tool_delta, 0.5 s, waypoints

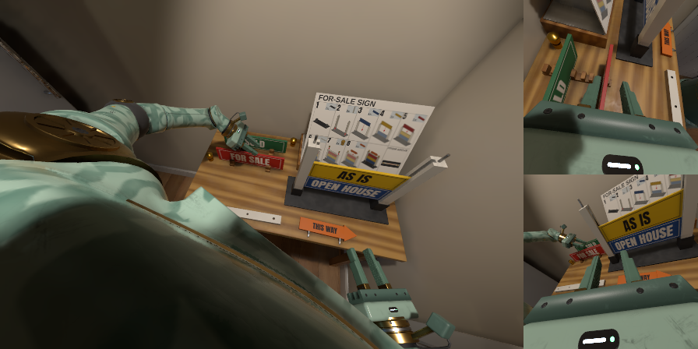R 235 452 58, -6 18 98, 97 23 1, 36. L -26 577 490, 74 65 -17, -22 -1 -98, 36. Base. Head 38 58. Camera 717, 0 85 53, 100 0 0

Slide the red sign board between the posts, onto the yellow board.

R500500500 L469493544503500500500 B500500500
